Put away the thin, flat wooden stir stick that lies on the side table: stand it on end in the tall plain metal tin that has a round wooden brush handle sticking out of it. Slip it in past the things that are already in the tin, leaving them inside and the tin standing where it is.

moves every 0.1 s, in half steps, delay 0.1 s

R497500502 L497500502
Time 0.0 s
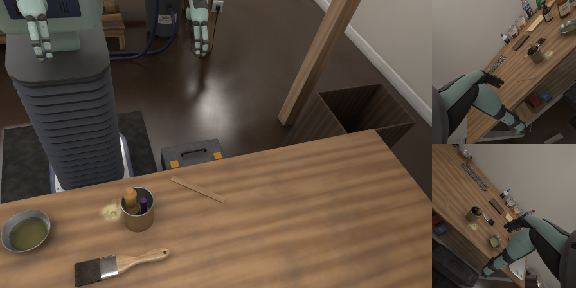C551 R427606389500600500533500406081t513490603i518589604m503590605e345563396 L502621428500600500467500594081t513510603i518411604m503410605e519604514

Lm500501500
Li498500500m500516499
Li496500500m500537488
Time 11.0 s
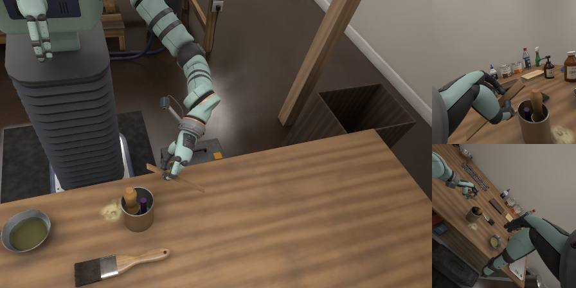C551 R427606389500600500533500406081t513490603i518589604m503590605e345563396 L490656348446571455471535589007t514475590i515449592m505462553e501658458

L484468500485480527500
L484470500485480527500
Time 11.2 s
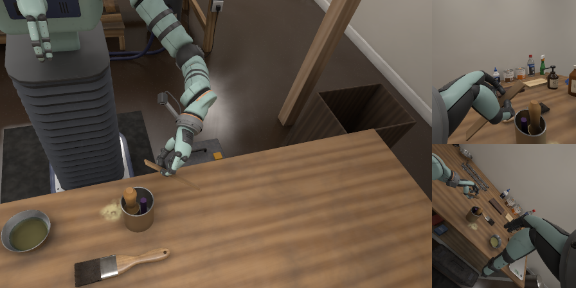C551 R427606389500600500533500406081t513490603i518589604m503590605e345563396 L489652347443562447460535585007t514475590i515449592m505462553e500660459

L483472498486480528500
L484476500488480527500
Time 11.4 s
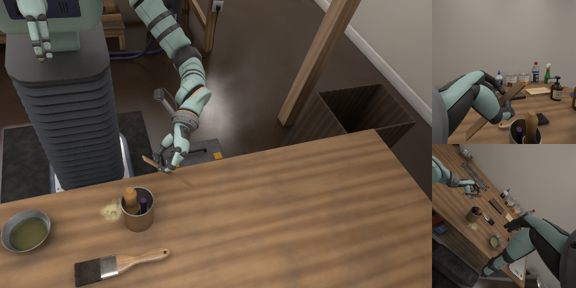C551 R427606389500600500533500406081t513490603i518589604m503590605e345563396 L487649347441553439450535579007t514475590i515449592m505462553e497664460

L482478501488480527500t501496499
L484482500486480528500
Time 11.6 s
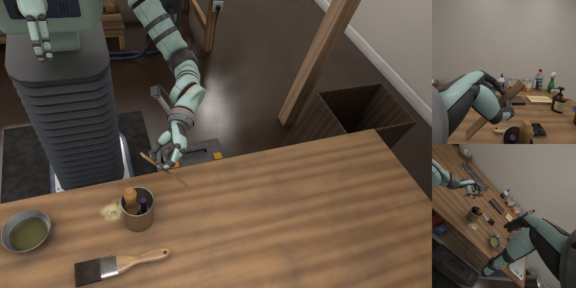C551 R427606389500600500533500406081t513490603i518589604m503590605e345563396 L486646346441544433441533574007t514475590i515449592m505462553e493668459

L483484498486480528500
L483488498488480527500
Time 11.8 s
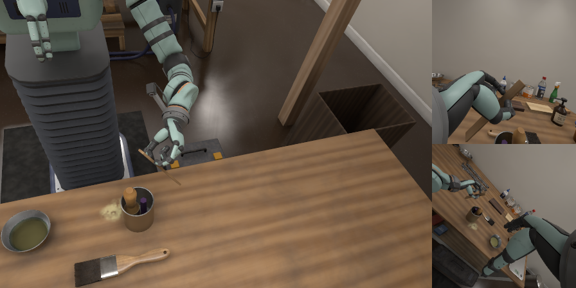C551 R427606389500600500533500406081t513490603i518589604m503590605e345563396 L485644346442534426432529567007t515475591i515449591m505462553e486673458

L484490500488478527500
L485494502486478528500e425532489
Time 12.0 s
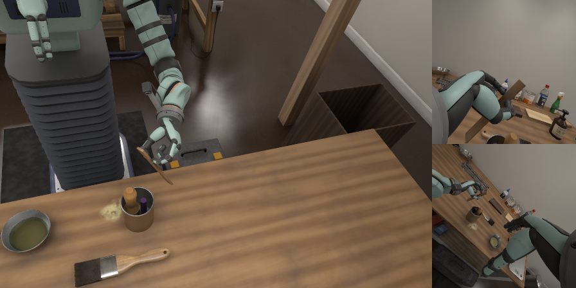C551 R427606389500600500533500406081t513490603i518589604m503590605e345563396 L483642345444524421424525561007t515475591i515449591m505462553e478677457

L484496500485480527500e439524493
L486500499487480526500e442520495
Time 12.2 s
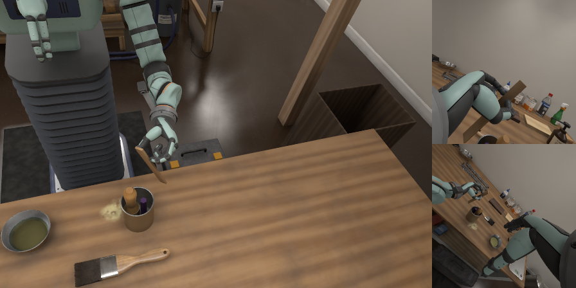C551 R427606389500600500533500406081t513490603i518589604m503590605e345563396 L482641345449514415417519553007t515476591i515449591m505462553e471680456

L488502500488480527500e440516495
L488500500487480526500e437512494
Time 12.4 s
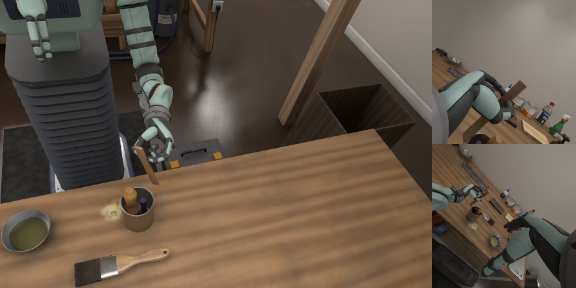C551 R427606389500600500533500406081t513490603i518589604m503590605e345563396 L481641345455505411412513546007t515476591i515449591m505462553e465681456

L488502500488482523500e439508493
L491502500491488517500e455504493
